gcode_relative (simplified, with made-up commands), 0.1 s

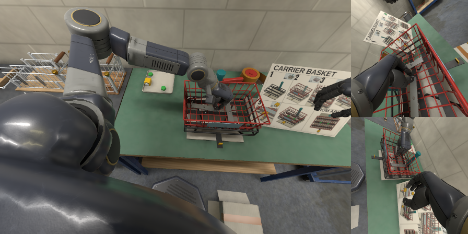R 525 -284 278, 0 0 -100, 26 97 0, 30, tips 15 24 124, 21 70 125, 4 69 125, -13 70 122, -27 72 109. L 483 22 147, 1 -3 -100, -53 85 -3, 0, tips 13 -39 124, 17 -50 125, 6 -45 63, -10 -42 56, -22 -41 51. Base. Head 28 58. Camera 95 31 618, 47 24 -85, 46 -89 0

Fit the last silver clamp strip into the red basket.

T1 G91 G1 X0.0 Y0.0 Z0.0 A0.0 B0.0 C0.0 S30.0
T2 G91 G1 X4.7 Y1.8 Z0.4 A0.0 B0.0 C4.0 S0.0
